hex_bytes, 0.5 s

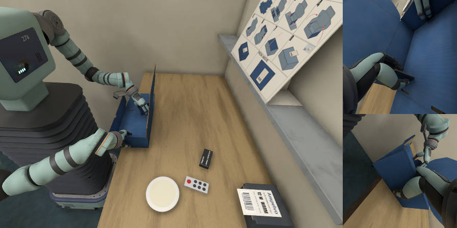R -169 582 415, 34 94 7, 2 -8 100, 5, tips 12 31 103, 17 49 104, 4 50 104. L -126 574 619, 26 97 -2, -72 21 66, 28, tips 13 -18 104, 17 -58 105, 4 -59 105. Base. Camera 1405, 2 68 73, 100 -3 0

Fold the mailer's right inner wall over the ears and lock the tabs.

800800800800800800FFF80080080080080080080080080079D7665458008008008DC7FD7E88167FF7BE8007FF7BC800800800800
